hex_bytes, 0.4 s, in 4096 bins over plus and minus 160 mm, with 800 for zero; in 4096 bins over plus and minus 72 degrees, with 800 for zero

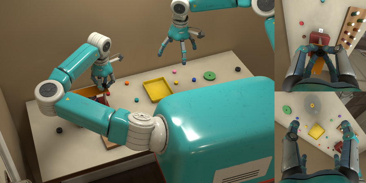R 155 925 1142, 0 100 0, -96 0 -28, 126, tips 0 -73 123, 72 0 123, 0 72 123, -72 0 123. L -141 1059 1086, 1 100 0, 97 -1 -23, 19, tips 0 16 122, 16 0 122, 0 -17 122, -16 0 122. Base. Camera 1230, 0 71 70, 100 0 0

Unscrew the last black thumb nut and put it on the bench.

8008008008008008000008008008008008008008008008008008008007FF7F67FD8007FD26DF7380080F80180C80080D8007FD80E7FE80080F800800800
